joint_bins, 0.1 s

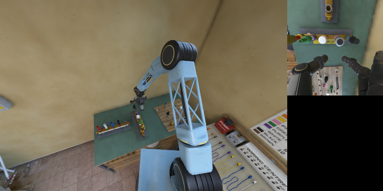R joints -10 45 20 110 -32 27 31, 635 277 259, 5 2 -100, 93 37 6, 42, tips 0 -34 176, 30 122 160, 0 31 178, -30 125 157. Torso joints 732. Base. Head 3 47. Camera 20 207 1103, 68 4 -73, 5 -100 0

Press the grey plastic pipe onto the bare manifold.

134 131 127 126 127 127 121 70 128 128 128 128 128 128 128 128 128 128 128 128 128 128 128 128 128 128
